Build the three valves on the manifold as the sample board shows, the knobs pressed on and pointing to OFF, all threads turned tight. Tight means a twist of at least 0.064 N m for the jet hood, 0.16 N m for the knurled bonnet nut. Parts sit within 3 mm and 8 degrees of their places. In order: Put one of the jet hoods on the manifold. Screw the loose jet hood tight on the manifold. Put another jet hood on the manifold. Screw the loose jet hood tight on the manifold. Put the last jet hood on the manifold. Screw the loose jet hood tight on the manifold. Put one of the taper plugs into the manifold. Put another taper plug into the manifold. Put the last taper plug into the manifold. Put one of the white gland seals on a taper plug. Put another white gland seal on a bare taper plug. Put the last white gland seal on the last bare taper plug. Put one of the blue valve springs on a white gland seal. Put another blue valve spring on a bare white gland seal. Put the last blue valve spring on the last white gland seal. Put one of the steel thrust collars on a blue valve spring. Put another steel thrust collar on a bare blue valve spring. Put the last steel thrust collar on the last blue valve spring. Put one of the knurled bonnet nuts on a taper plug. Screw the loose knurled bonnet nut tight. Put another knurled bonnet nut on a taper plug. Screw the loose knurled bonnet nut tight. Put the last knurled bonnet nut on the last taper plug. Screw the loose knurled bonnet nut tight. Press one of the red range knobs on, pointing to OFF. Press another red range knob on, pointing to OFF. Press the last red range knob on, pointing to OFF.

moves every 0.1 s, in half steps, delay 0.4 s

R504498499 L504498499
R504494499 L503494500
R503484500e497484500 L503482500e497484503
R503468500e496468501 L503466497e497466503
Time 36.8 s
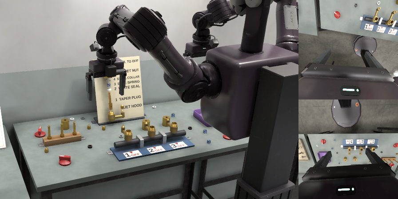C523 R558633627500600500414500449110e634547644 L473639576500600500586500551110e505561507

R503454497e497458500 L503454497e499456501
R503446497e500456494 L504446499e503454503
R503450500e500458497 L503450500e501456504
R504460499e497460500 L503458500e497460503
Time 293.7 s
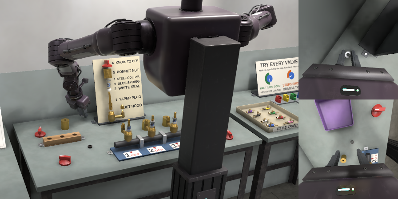C523 R566686691500600500534500406054e631583685 L437716695522591534583501444019e428611608

L560452421500520500500
L565458423500522500500
L567460426499522499500
L571462427499520499500e493482466
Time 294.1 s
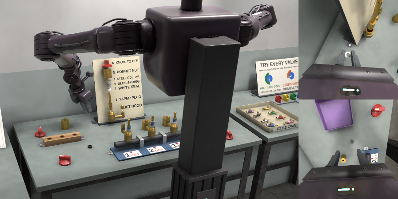C523 R566686691500600500534500406054e631583685 L445703680528591530573500432019e419602594

L574464427500520500500e495484472
L577466427500520500500e496486476
L577470427499520499500
L577472427499522499500
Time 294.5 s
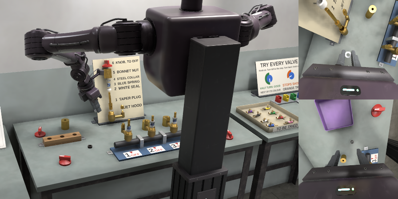C523 R566686691500600500534500406054e631583685 L458694663532591525561500421019e416598581

L576474429500522500500
L571480430500520500500
L564486434500520500500
L547496448500520500500
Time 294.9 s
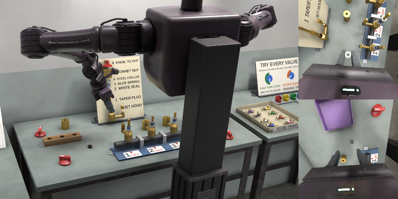C523 R566686691500600500534500406054e631583685 L477686646536591519547500412019e415595573

L531504466499520499500
L516504482499512499500
L504500493500504500500
hold
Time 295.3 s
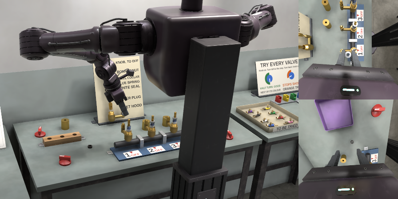C523 R566686691500600500534500406054e631583685 L491682633538591514534501406019e415595572

hold
L501502499
L500506500
L499510499
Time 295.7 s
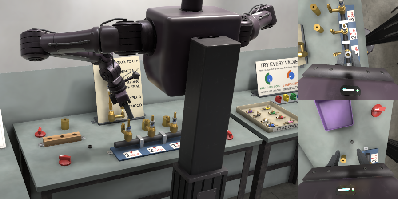C523 R566686691500600500534500406054e631583685 L495683628540591510525500403019e415596573

L500510497
L501508499
L501506499
L500504497
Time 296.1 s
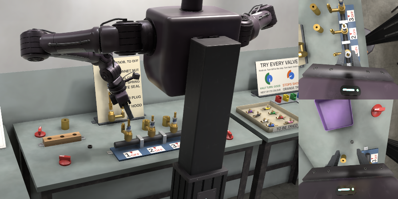C523 R566686691500600500534500406054e631583685 L495683628539591510525500403019e415597573

hold
hold
hold
L501506499
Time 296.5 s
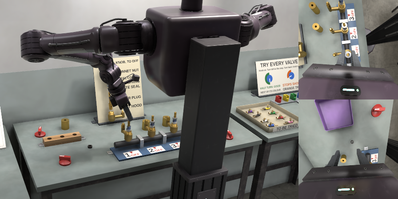C523 R566686691500600500534500406054e631583685 L495685628540591510525500403019e415597574

L502516496e500500508
L502522496
L501524499
L500522497
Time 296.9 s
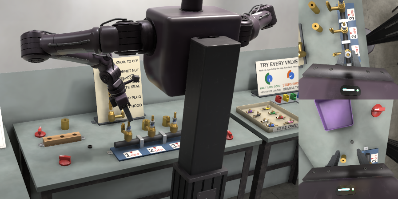C523 R566686691500600500534500406054e631583685 L495686628539591510525500403019e415597574

L499516499500500500514
hold
hold
hold
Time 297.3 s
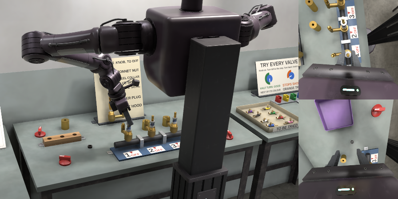C523 R566686691500600500534500406054e631583685 L495691628540591510525500403019e415599575

hold
hold
hold
hold
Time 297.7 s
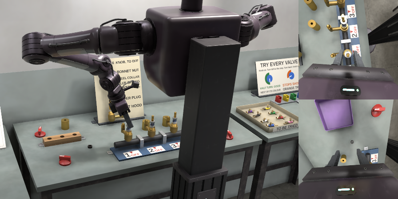C523 R566686691500600500534500406054e631583685 L495692628540591510525500403033e416599576

L500478506500488503521
L501454516498478507500
L503440538497474508500
L504438562495474510500
L503448582495474510500
L499458595496472507500e520482591
L490470600496472507500e523480586
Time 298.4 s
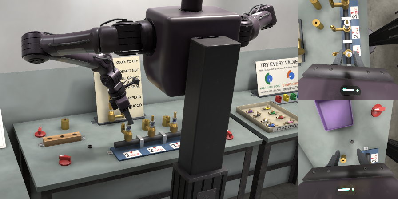C523 R565686691500600500534500406054e631583685 L495687630536592513533500406033e415598576

L477480598494474508500e525484576
L458490589494474508500e521490554
L437500579496474507500e515490533
L416512554496474507500
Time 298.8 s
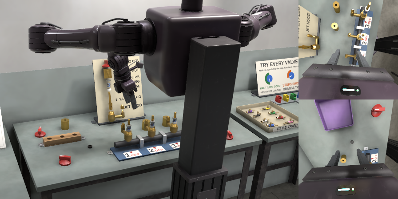C523 R566686691500600500534500406054e631583685 L495676647527595516552500414054e418595593

L402520530496474507500
L395526505494474505500
L394530493494472505500
L396532486494474505500
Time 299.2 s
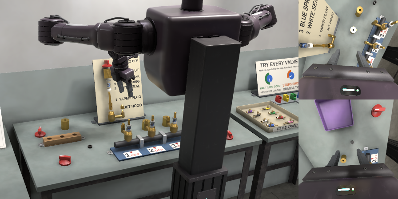C523 R566686691500600500534500406054e631583685 L486674668519597516568499427054e422592605

L397534481493474507500
L400538479491474505500e493500481
L403540482493474504500
L403544487493474504500
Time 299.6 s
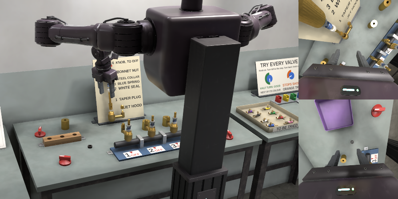C523 R566686691500600500534500406054e631583685 L463679671511598515581500442054e420592599

L407550492493474504500
L418552500491472505500
L432554506490472504500
L456548509491474503500
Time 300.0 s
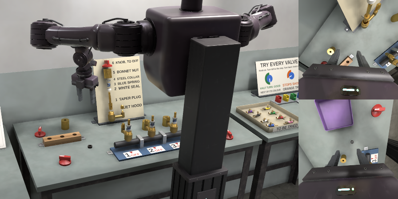C523 R566686691500600500534500406054e631583685 L438689667505599510592499462054e418594594

L476536506493476501500
L491518503496486501500
hold
hold
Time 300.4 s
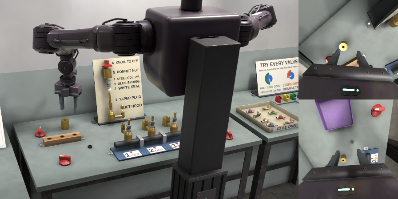C523 R565686691500600500534500406054e631583685 L422700667501600504598500479054e420598598

hold
L500514497
L502530496
L502540496
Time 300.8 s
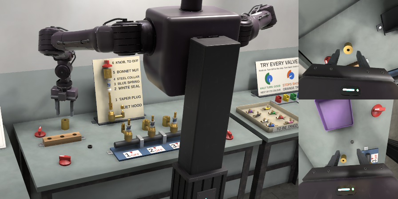C523 R566686691500600500534500406054e631583685 L419705669500600500600500490054e422601603

L503542497
L501538499
L500532497
L501522499
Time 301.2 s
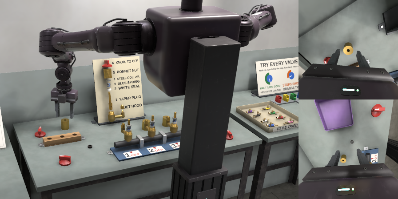C523 R566686691500600500534500406054e631583685 L419708668500600500600500490054e423603603

L502516496
L501506499
hold
hold
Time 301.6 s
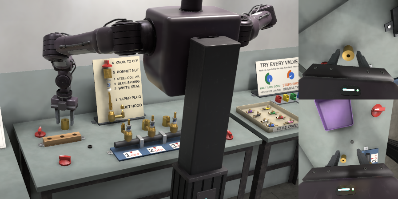C523 R566686691500600500534500406054e631583685 L419717668500600500599500490054e426607606

L501498499500498500478
hold
hold
L500498497
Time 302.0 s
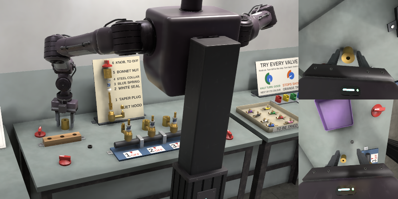C523 R566686691500600500534500406054e631583685 L419719668500600500599500490054e426609606

hold
hold
hold
hold
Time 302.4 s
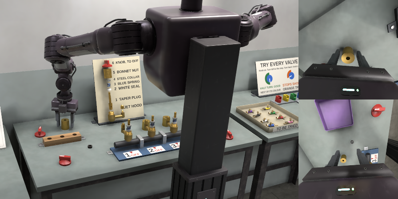C523 R566686691500600500534500406054e631583685 L419719668500600500600500491050e426609606

L500498497501500501496
hold
L500498497500500500500
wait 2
L509480495e496486501
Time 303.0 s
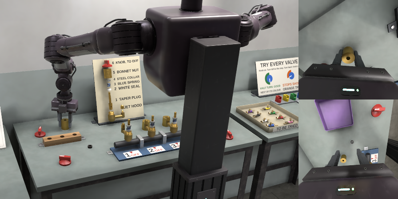C523 R566686691500600500534500406054e631583685 L419719668500600500600500491035e426609606

L519462488500498500500
L537448478
L556442466500498500500
L568440461500498500500
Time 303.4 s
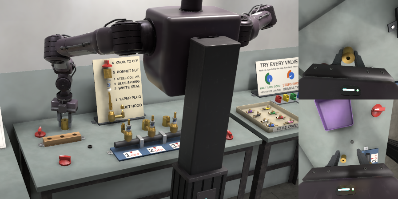C523 R566686691500600500534500406054e631583685 L419719668500600500600500491035e426607606

L575446457
L579450456499498499500
L581454454e492486483
L582456456500498500500e493486487
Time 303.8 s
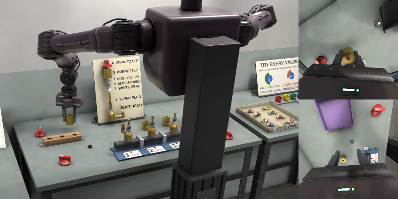C523 R565686691500600500534500406054e631583685 L427710664500600500600500492035e421603599

L583458454500496500500e496490493
L583460454e499492501
L583462454e501488513
L583464452499498499500e503470527
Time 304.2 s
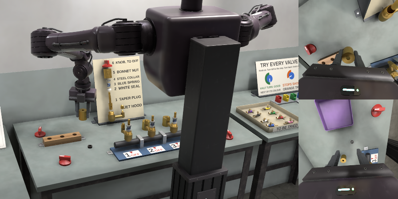C523 R566686691500600500534500406054e631583685 L444698655500600500600500493035e418599592

L585466453e506456541
L585468453500498500500e511460550
L586470452500498500500e519466559
L579474453499498499500e528476559
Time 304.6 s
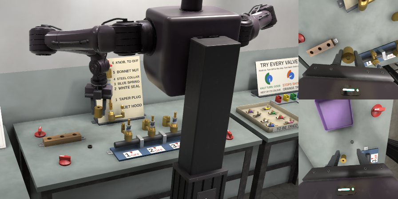C523 R566686691500600500534500406054e631583685 L462690645500600501600500495035e418597591

L571482458499496499500e528482559
L555492468e527484555
L537500478500498500500e524492540
L517502489
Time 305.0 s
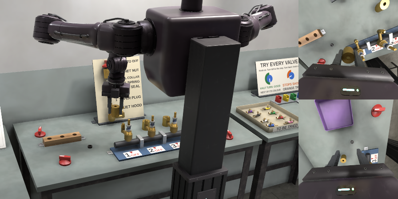C523 R566686691500600500534500406054e631583685 L483682634500600501600500497035e422587605

hold
hold
hold
L500498497
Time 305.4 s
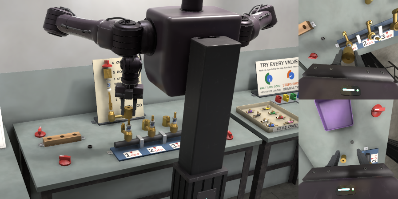C523 R566686691500600500534500406054e631583685 L493681628500600500600500499035e426585613

hold
L500502497
L500506497
L499512499
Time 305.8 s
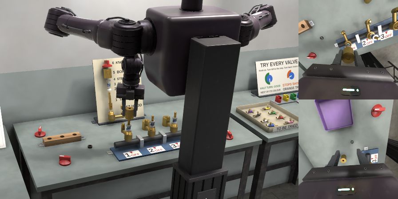C523 R566686691500600500534500406054e631583685 L493681628500600500600500499035e427585614

L499518499
L500524497
L500530497
L500530497
L499526496
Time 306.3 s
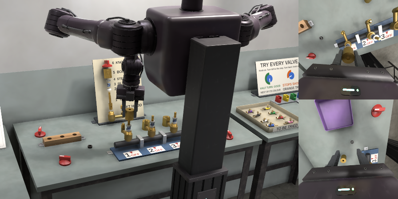C523 R566686691500600500534500406054e631583685 L493683628500600500600500499035e427587614

L499520499
L500516497
L500510497
hold
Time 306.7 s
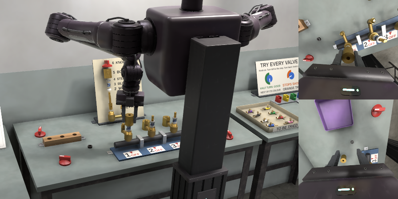C523 R566686691500600500534500406054e631583685 L493690628500600500600500499035e427591614

hold
hold
L500508497
L500518497
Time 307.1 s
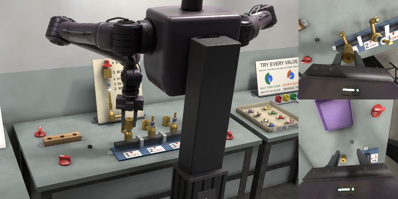C523 R566686691500600500534500406054e631583685 L493694628500600500600500499035e428594614

L500520497
L500516497
L500508497e504500504
hold
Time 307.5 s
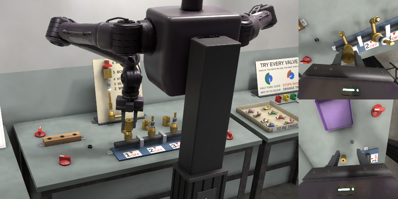C523 R566686691500600500534500406054e631583685 L493695628500600500600500499035e428594614

hold
hold
L500504497500544500500
L500504497500590500500e510484513
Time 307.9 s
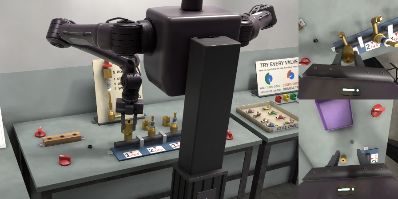C523 R566686691500600500534500406054e631583685 L493697628500600500600500499035e428596615

L500504497500606500500
L500504497500608500500e512480516
L500504497500610500500
L500504497500610500500e514478517
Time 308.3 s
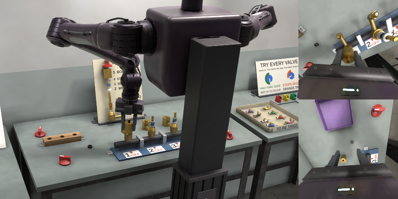C523 R566686691500600500534500406054e631583685 L493697628500600500597500476035e428595615

L500504497500608500500e507494507
L500504497500608500500
L500502497500608500500e500502500
L500502497500610500500e501504499
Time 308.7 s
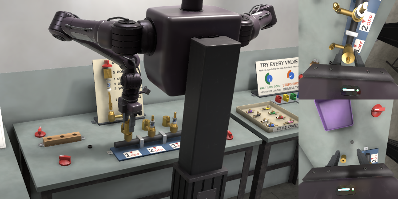C523 R566686691500600500534500406054e631583685 L493697628500600500540500409035e431589619

L500502497500608500500
L500502497500608500500e499504499
L500502497500608500500
L500502497500608500500e500508497
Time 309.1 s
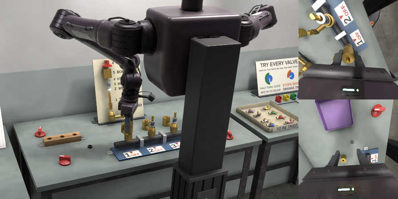C523 R566686691500600500534500406054e631583685 L493697628500600500471500404035e431588620

L500502497500608500500
L500502497500608500500e505494506
L500502497500610500500e503502500
L500502497500610500500
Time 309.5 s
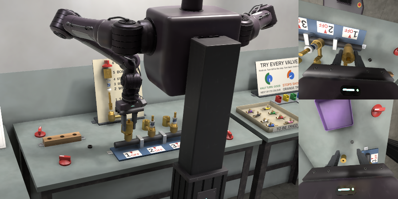C523 R566686691500600500534500406054e631583685 L493698628500600500406500465035e431589619

L500500497500608500500e497506497
L500500497500608500500
L500500497500608500500e496502498
L500500497500608500500e499506496
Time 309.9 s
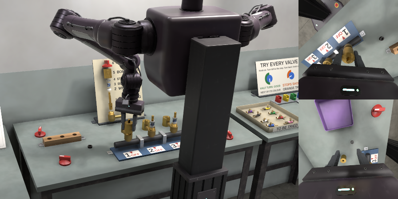C523 R566686691500600500534500406054e631583685 L493698628500600500407500536035e431588620

L500500497500606500500
L500500497500606500500e500500500
L500500497500608500500
L500500497500608500500
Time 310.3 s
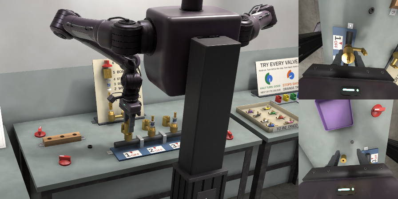C523 R566686691500600500534500406054e631583685 L493698628500600500462500593035e431588620

L500500497500608500500
L500500497500600500513
L500500497500562500500
L500500497500522500500
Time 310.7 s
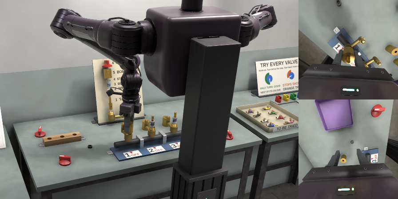C523 R566686691500600500534500406054e631583685 L493698628500600500551500586035e432587621

hold
hold
hold
hold
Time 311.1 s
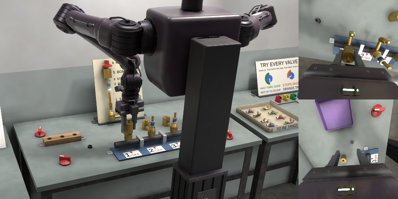C523 R566686691500600500534500406054e631583685 L493698628500600500585500553035e434584623

hold
hold
hold
L499500499
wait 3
L500500497500458500500
L500500497500414500500
L497498497500398500500
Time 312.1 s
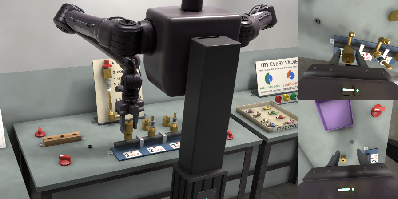C523 R566686691500600500534500406054e631583685 L493698628500600500585500553048e434584623

L497498497500396500500
L500500497500396500500
L500500497500396500500
L500498497501396501500e492518488
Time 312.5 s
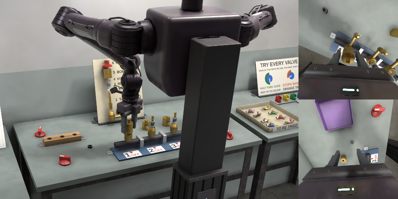C523 R566686691500600500534500406054e631583685 L493698628500600500556500583048e432586621

L499498499501396501500
L500500497500398500500
L501500499501398499500
L499500499500396500500
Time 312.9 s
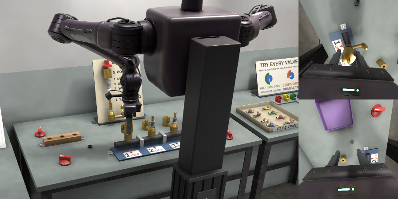C523 R566686691500600500534500406054e631583685 L493698628500600500480500598048e429592617

L500500497500396500500e496514490
L500498497501396501500
L501498499501396501500
L500500497500398500500
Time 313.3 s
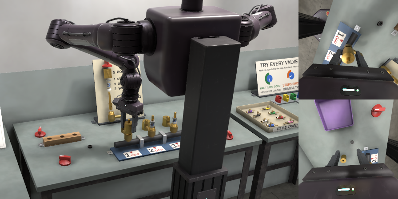C523 R566686691500600500534500406054e631583685 L493698628500600500412500547048e427598613

L499500499500398500500
L499500499500396500500e495510491
L500498497500396500500
L500498497500396500500
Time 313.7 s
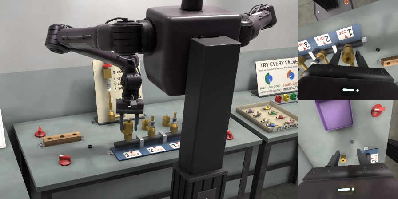C523 R566686691500600500534500406054e631583685 L493698628500600500402500480048e427600612

L500498497500396500500e500498500
L500500497500396500500
L501500499500398500500e500506497
L500500497500396500500e500496503
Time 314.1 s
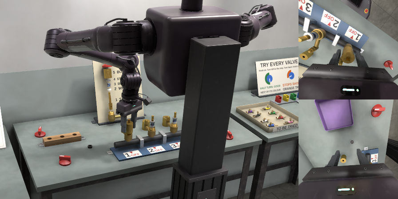C523 R566686691500600500534500406054e631583685 L493698628500600500444500417048e426604609

L499498499500396500500e504490507
L500498497500396500500
L500498497500404500500
L500500497500440500500
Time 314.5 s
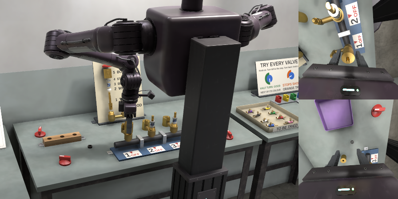C523 R566686691500600500534500406054e631583685 L493698628500600500520500402048e426605608

hold
hold
L500498497500500500483
hold
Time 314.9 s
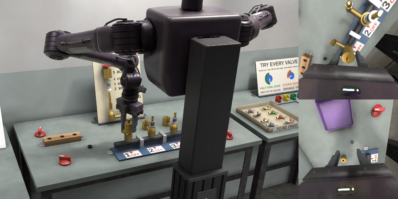C523 R566686691500600500534500406054e631583685 L493697628500600500580500440048e426605608

hold
hold
hold
hold
L499500499500508500494
